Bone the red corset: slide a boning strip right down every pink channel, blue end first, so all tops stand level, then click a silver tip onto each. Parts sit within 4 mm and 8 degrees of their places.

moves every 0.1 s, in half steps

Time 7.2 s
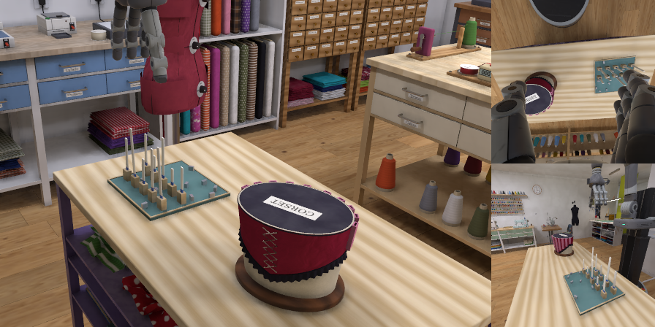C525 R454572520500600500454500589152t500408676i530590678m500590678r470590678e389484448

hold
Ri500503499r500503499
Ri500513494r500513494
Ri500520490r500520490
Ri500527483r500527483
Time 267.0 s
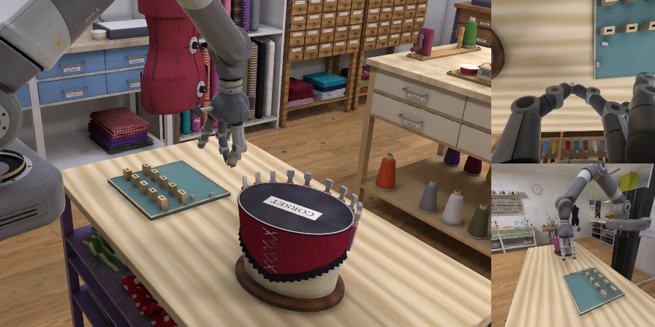C525 R497645570502600499454502589002t500485675i530607671m500510678r470602674e454517506

R544458421497520500500
R545458422497520500500
R545456422497520500500
R544456421497520500500
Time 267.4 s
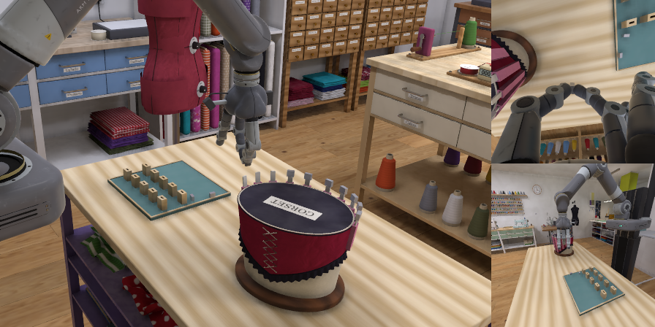C525 R507635553502600498468503595002t500485675i530606672m500510678r470601674e453509496

R544458421496520498500
R544460421496522498500
R544460424497524500500
R542466428497522500500
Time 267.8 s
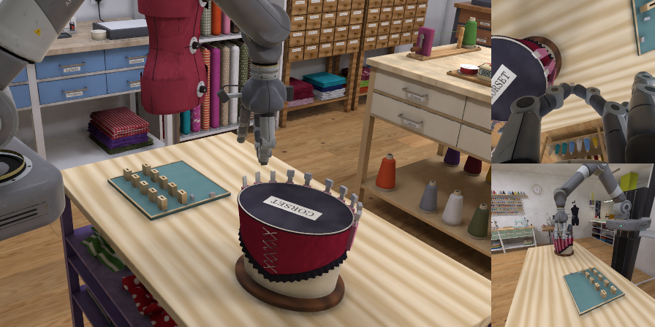C525 R517626535503600496485505599002t500485675i530606672m500510678r470601674e451504487

R538476435497518500500
R524494456497510500500
R514506476497506500500
R504508493
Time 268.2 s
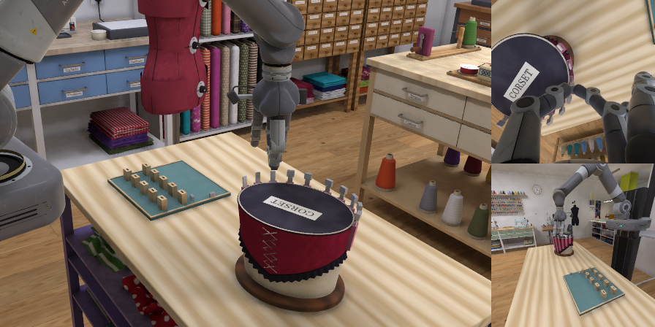C525 R521626527502600494492506600002t500485675i530606672m500510678r470601674e451503484

hold
R500500500
hold
hold
R500504500497500500500
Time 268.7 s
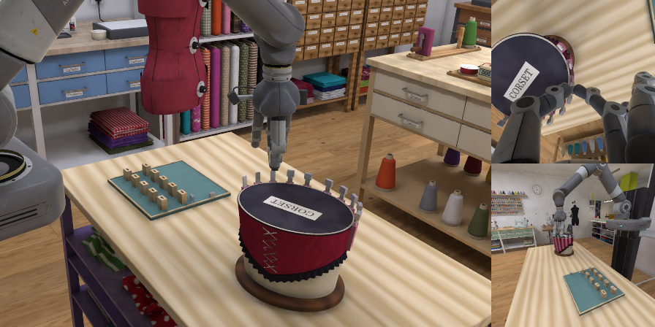C525 R521626527502600494492506599002t500485675i530606672m500510678r470601674e452503484

R500508503494500500500
R500510503
R500510500
R500510497
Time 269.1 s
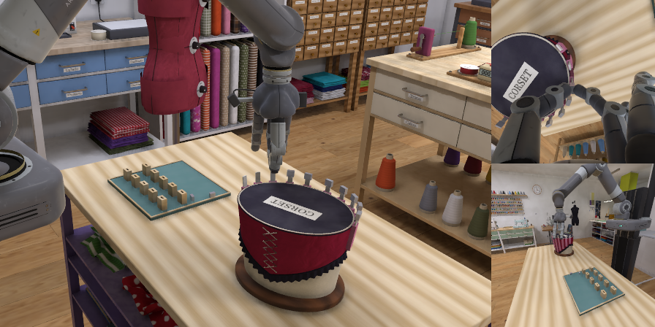C525 R521628527502600491492509599002t500485675i530606672m500510678r470601674e452504486

R501510499
R501512499
R501512499
R500514497
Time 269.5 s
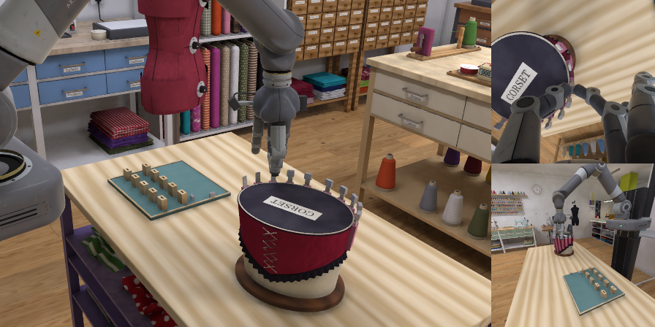C525 R522629527502600491492509599002t500485675i530606672m500510677r470601674e453505486

R499516499
R500518497
R500516497
hold
